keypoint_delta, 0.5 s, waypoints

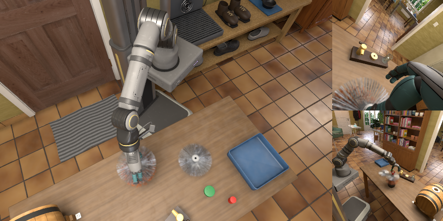R -95 748 185, -1 100 5, 12 5 -99, 65, tips 17 2 105, 18 79 106, 3 80 105. Base. Camera 956, 0 87 49, 100 0 0

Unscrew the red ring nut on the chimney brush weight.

R474500495499499506500500495t495495499i500500500m500500500 B500500500
